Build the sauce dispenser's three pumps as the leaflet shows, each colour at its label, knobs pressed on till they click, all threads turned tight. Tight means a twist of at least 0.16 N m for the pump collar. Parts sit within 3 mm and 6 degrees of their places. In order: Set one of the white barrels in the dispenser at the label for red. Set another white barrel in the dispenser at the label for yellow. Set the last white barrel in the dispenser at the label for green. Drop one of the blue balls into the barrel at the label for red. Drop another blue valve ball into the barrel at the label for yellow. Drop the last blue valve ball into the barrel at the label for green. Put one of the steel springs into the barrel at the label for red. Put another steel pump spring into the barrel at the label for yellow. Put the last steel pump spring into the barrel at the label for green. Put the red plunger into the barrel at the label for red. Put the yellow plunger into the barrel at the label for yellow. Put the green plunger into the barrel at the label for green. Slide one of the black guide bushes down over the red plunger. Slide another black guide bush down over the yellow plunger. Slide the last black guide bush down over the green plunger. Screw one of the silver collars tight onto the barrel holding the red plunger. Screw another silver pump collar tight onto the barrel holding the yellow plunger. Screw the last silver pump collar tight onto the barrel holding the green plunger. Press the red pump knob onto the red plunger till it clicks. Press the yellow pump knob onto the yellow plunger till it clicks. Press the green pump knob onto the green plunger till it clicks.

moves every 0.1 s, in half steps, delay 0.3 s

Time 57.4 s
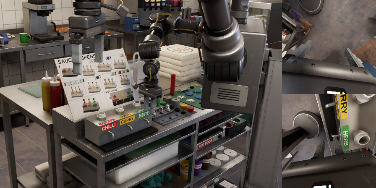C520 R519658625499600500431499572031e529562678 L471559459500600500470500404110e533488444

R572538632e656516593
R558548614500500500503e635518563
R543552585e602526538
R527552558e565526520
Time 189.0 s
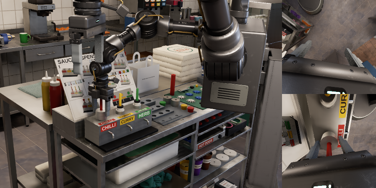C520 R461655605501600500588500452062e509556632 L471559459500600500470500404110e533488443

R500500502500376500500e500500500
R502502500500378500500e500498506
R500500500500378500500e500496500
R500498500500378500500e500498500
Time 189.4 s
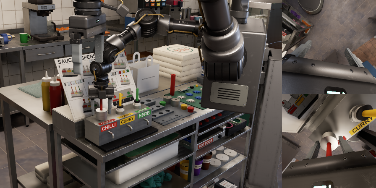C520 R461654605500600501595500532062e509555632 L471559459500600500471500404110e533488443

R500500500500378500500e500498506
R500500500500376500500e500504508
R500500500500378500500
R500500500500376500500e500496500
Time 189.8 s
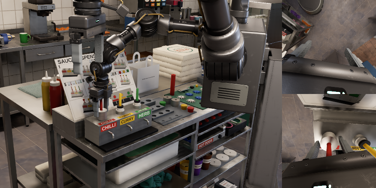C520 R461654605500600500541500591062e509554632 L471559459500600500470500404110e533488443

R502500500500376500500e500496500
R502500500500376500500e500502506
R500500500500376500500e500502506
R500500500500378500500e500504500
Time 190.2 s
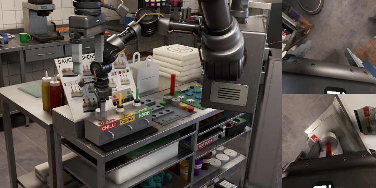C520 R461654605500600500460500592062e509554632 L471559459500600500470500404110e533488443

R500498500500396500500e500498500
R500498500500424500500
R502502500500458500485
hold
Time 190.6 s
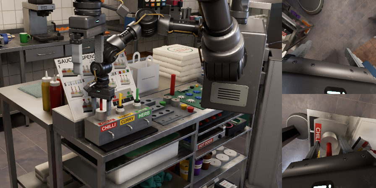C520 R461655605500600500405500532062e509555633 L471559459500600500470500404110e533488443

R500500500500496500500
hold
hold
R500498500500500500494
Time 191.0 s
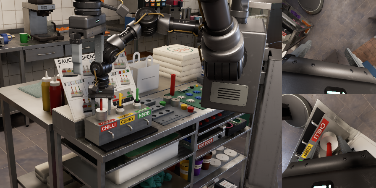C520 R461655605500600500400500496052e509554632 L471559459500600500470500404110e533488443

R500498500500516500500
R500498500500546500500
R500498500500578500500
R500500500500602500500
R500500500500616500500
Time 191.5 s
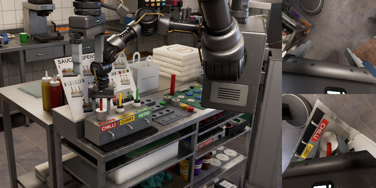C520 R461655605500600500400500499051e509554632 L471559459500600500470500404110e533488443

R500500500500624500500
R500500500500622500500
R500500500500622500500
R500500502500622500500e500514502
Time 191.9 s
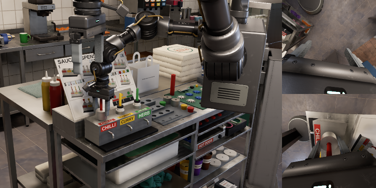C520 R461655605500600500418500558051e509558634 L471559459500600500470500404110e533488443

R500500502500624500500e500504500
R500500502500622502500e497498503
R500500502500624502500e497500503
R500500502500622500500e499498498
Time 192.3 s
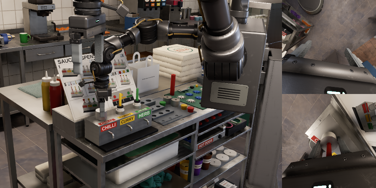C520 R461655605500600500488500599051e509563635 L471559459500600500470500404110e533488443

R500500502500622500500e499498496
R500500502500624500500e499498498
R500500502500624500500e499498498
R500500502500622500500e500498498
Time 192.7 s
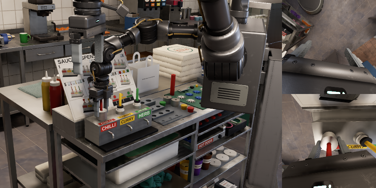C520 R461655605500600501564500576051e509563635 L471559459500600500470500404110e533488443

R500500502500624500500e500498498
R500500502500624500500
R500500502500624500500e498504501
R500500502500622500500e500496500
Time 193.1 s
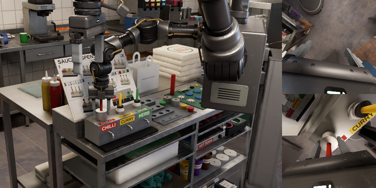C520 R461655605500600501600500504051e509563635 L471559459500600500470500404110e533488443

R500500502500624500500
R500500502500606500500e498500501
R500500502500574500500
R500498502500540500500
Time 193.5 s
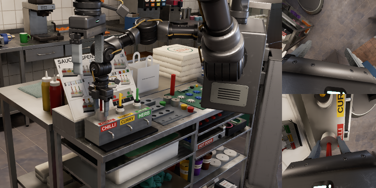C520 R461655605501600500570500429051e509564635 L471559459500600500470500404110e533488443

R500498502500518500500
hold
hold
R500498502500502500515
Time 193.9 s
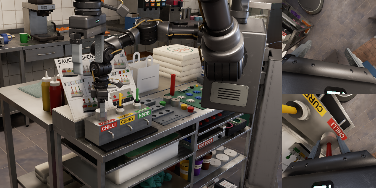C520 R461655605501600500523500403051e509564635 L471559459500600500470500404110e533488443

hold
hold
hold
R502498499
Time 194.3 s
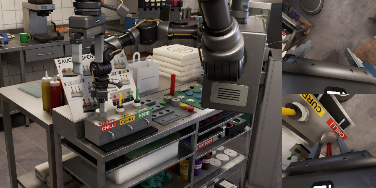C520 R461655605501600500521500402051e509564635 L471559459500600500471500404110e533488443

R502484499
R500462498e499466504
R500424500e503428505
R505400505500494500500e508402508
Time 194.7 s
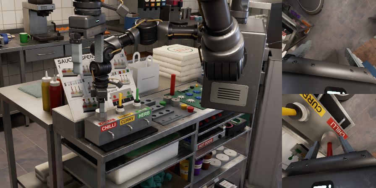C520 R461655605501600500520500402066e509564635 L471559459500600500470500404110e533488443

R530410528500474500500e520406544
R562442557500452500500e533426583
R586484584500432500500
R597514599500422500500
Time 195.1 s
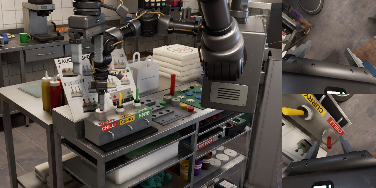C520 R461642605500600500521500402066e510552636 L471559459500600500470500404110e533488443

R602532604500418498500
R604536603500418498500
R602536596500418498500e565494601
R597534590500418500500
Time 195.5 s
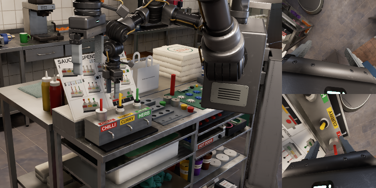C520 R476636618500600500558501418066e518542655 L471559459500600500470500404110e533488443

R592532593500418500500
R592532602500418500500e587528598
R591534614500420498500e602544604
R589536621500420498500e620560606
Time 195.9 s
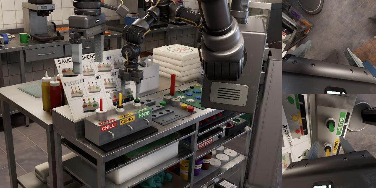C520 R495643637500600501592501462066e530541676 L471559459500600500470500404110e533488443

R579534621500420500500e620552588
R570534617500420500503e616544571
R562532615500420500500e610542555
R558532616502422499500
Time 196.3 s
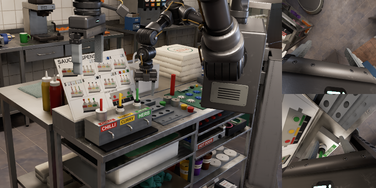C520 R513650659500600500599500515066e550549696 L471559459500600500471500404110e533488443

R558530624502422500500e604530537
R558530630500422500500e598524529
R562530639500422500500
R565530644500422500500e579524514
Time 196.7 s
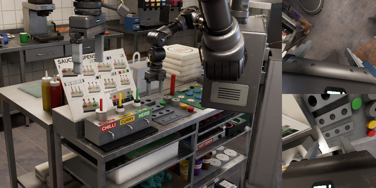C520 R526656681500600500578500563069e572557707 L471559459500600500470500404110e533488443

R559534633502424500500
R549538609502428500500
R534538579502442500500
R523534557502460500500
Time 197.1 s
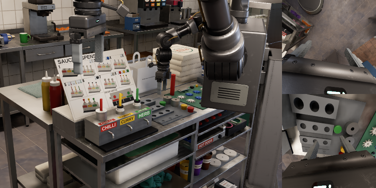C520 R538662708500600499536501593069e590562712 L471559460500600500470500404110e533488443

R513528532502478500500
R505522514
R501512502
hold
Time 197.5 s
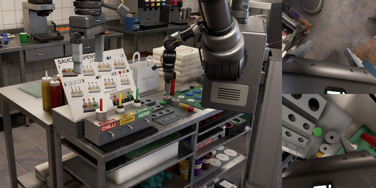C520 R546670726500600500498500600069e594565712 L471559459500600500470500404110e533488443

hold
hold
hold
hold
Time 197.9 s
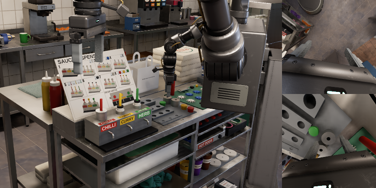C520 R547673728500600500494500600069e593566712 L471559459500600500470500404110e533488443

R500514500
R500528498e497520497
R502538499
R502536499
R500530500
R500520500
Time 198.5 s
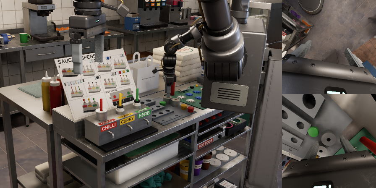C520 R546675727500600500494500600069e593568712 L471559459500600500470500404110e533488443

R500510498
R500504498
hold
R500500500500500500478
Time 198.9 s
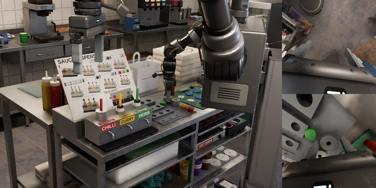C520 R547681727500600500494500600069e591571712 L471559459500600500470500404110e533488443

hold
hold
hold
hold
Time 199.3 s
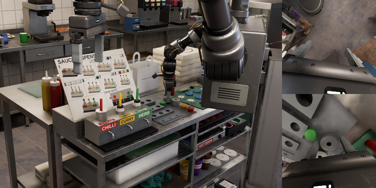C520 R547682727500600500494500600064e591572711 L471559459500600500470500404110e533488443

R500500500500500500495
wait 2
R500484500
R499464498
R493432488500498500500
R485412469
R466410440500494500500
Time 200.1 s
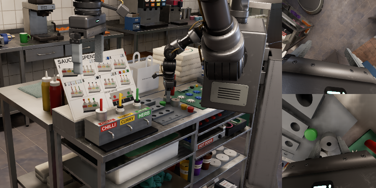C520 R547681727500600500494500600051e591571712 L471559459500600500470500404110e533488443

R450424413498492500500
R440436396498488500500
R438444394499488498500e446474495
R435446391500488500500e431470487
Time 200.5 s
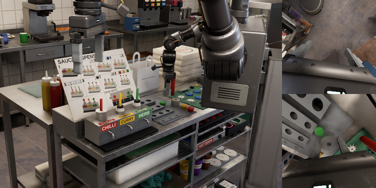C520 R544667722500600500492499600051e595565712 L471559460500600500470500404110e533488443

R434446386500490500500
R436442387498490500500
R438438387498490500500e412456472
R438440394498490500500e406446462
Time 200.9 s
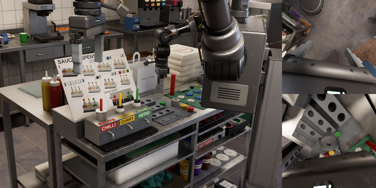C520 R531655701500600500484500599051e586560711 L471559459500600500471500404110e533488443

R438442394500488500500e405434453
R441448397500488500500e408444448
R440450394500490500500e409452442
R439444392498490500500e412446432
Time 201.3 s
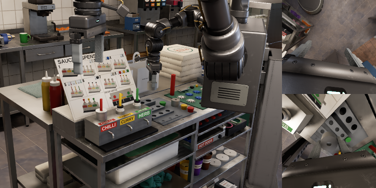C520 R519643680500600500478500597051e569552706 L471559459500600500470500404110e533488443

R436434387498490500500e413432418
R431432382500488500500e416432409
R433442382500488500500e419452405
R439460392500488500500e427472412
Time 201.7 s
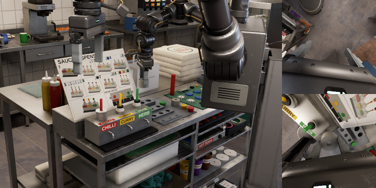C520 R507633659500600500471500596051e551542695 L471559459500600500470500404110e533488443

R448482411500490502500e442488428
R462504437e456504446
R475518459498496501500e468512463
R488524481498498500500
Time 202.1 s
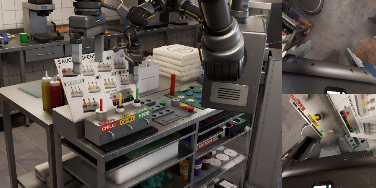C520 R494622637500600500463500593051e535531677 L471559459500600500470500404110e533488443

R498522493
R500512500
R500504500
hold
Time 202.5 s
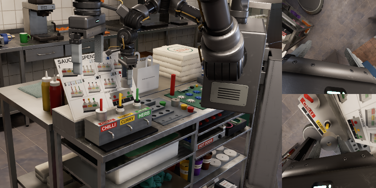C520 R489624627500600500460500592051e528532668 L471559459500600500470500404110e533488443

hold
hold
hold
hold
R487512495
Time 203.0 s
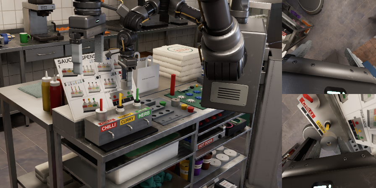C520 R488626627500600500460500592051e527534668 L471559459500600500470500404110e533488443

R472526487
R465544483
R467552485501500502500
R480556491
R492548498
R502536500
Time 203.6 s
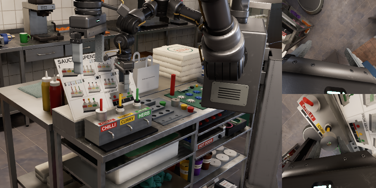C520 R484630625500600500460500592051e524537665 L471559459500600500470500404110e533488443

R504524501
R502512500
hold
hold
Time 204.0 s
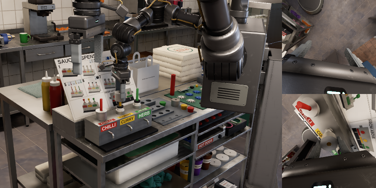C520 R482640624500600500460499592051e521544663 L471559459500600500470500404110e533488443

hold
hold
R502500500500488500500
R500502500500474500500
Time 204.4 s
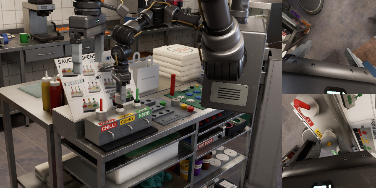C520 R482642624499600500460499592051e521545663 L471559459500600500470500404110e533488443

R500508500500450500500
R500512500500430500500
R500514500500412500500
R500514500500404500500e495490486
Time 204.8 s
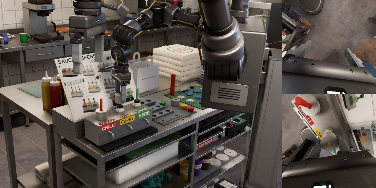C520 R482642624499600500453499588051e521545663 L471559459500600500470500404110e533488443

R500516500500400500500e496484484
R500516500500400500500
R500512500500402500500
R498508500500402500500e497508497
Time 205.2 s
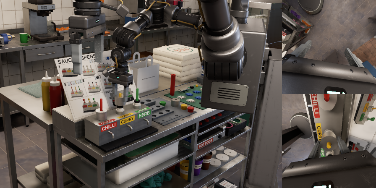C520 R482644624499600500414499552051e520544661 L471559459500600500470500404110e533488443

R498512500500410500500
R500518500500422500500
R502520500500444500500
R500516500500466500500
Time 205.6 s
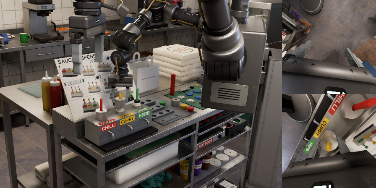C520 R481647624500600500401500487051e519542659 L471559459500600500470500404110e533488443

R500516500
R500516500
hold
hold
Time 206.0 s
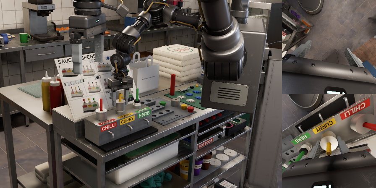C520 R481651624500600500414500449051e518544658 L471559459500600500470500404110e533488443

hold
R500502502500532500500
R500502502500566500500
R501502502500600500500
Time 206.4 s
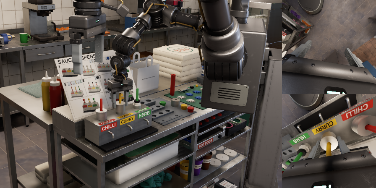C520 R481652623500600500415500448051e518545657 L471559459500600500470500404110e533488443

R502502500500616500500
R502502500500626500500
R502502500500630500500
R502502500500632500500e502526509
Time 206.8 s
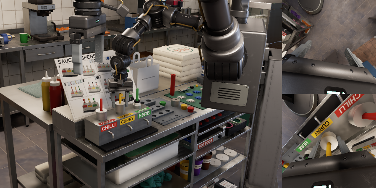C520 R481653623500600500402500482051e518548659 L471559459500600500470500404110e533488443

R500502500500630500500
R500502500500628500500
R500502500500628500500
R500502500500628500500
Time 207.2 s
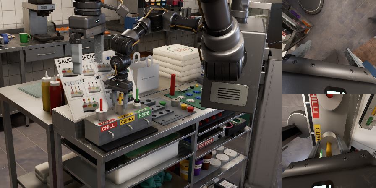C520 R481653624500600500422500563051e519553662 L471559459500600500470500404110e533488443

R500502500500630500500e501512504
R500502500500630500500e500502502
R500502500500628500500e499494498
R500502500500628500500e500502502
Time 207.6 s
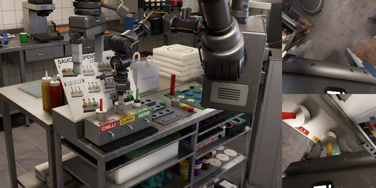C520 R481653624500600500497500600051e519559664 L471559459500600500470500404110e533488443

R500502500500628500500e500500500
R500502500500628500500e500504500
R500502500500628500500e500498500
R500502500500630500500e500500502
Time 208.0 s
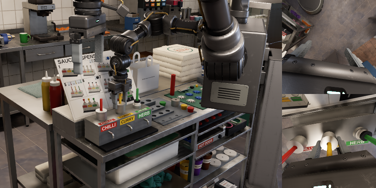C520 R481653624500600500575500566051e519559663 L471559459500600500470500404110e533488443

R500502500500630500500e500502500
R500502502500630500500e500500500 Le498496493
R500502502500628500500e502504500
R500502502500630500500e501500502
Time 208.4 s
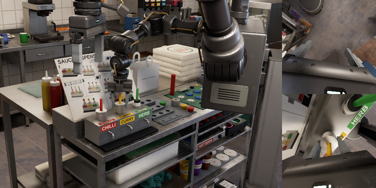C520 R481653624500600500599500486051e519559663 L471559459500600500470500404110e533488444

R500502502500624500500
R500502502500596500500
R500502502500562500500e499508504
R500502502500530500500 Le500492498
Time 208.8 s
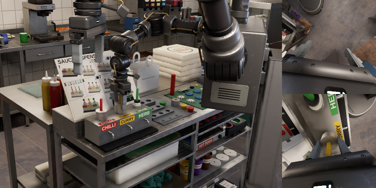C520 R481653624500600500554500416051e520559664 L471559459500600500470500404110e533488443

hold
hold
hold
hold
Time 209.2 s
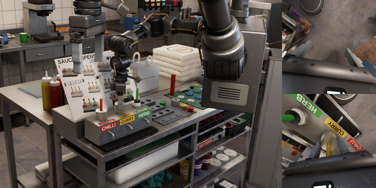C520 R481653624500600500508500400051e520561664 L471559459500600500470500404110e533487443

R500500502500500500500
hold
hold
hold
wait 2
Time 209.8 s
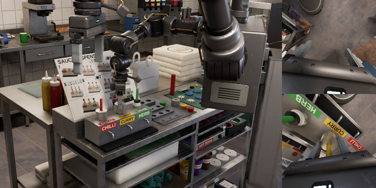C520 R481653624500600500506500400051e520561664 L471559459500600500470500404110e533488443

hold
hold
R500500500500500500511
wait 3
R500500500500492500500
R500500500500468500500
R502500500500438500500
R502500500500408500500
